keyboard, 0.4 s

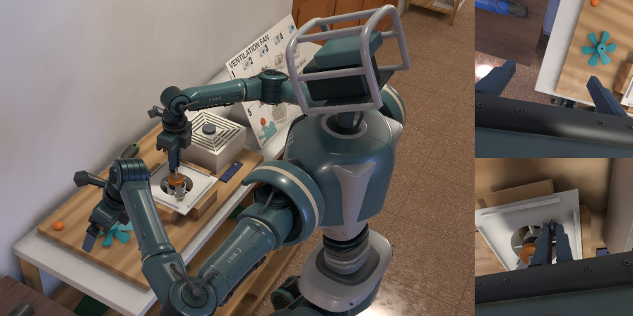R -111 1123 1331, 0 100 -5, 47 4 88, 8. L -236 999 953, -34 93 17, 42 -1 91, 110. Base. Camera 1220, 4 63 77, 100 -6 0

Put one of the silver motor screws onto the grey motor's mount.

R> r1 e51 x2
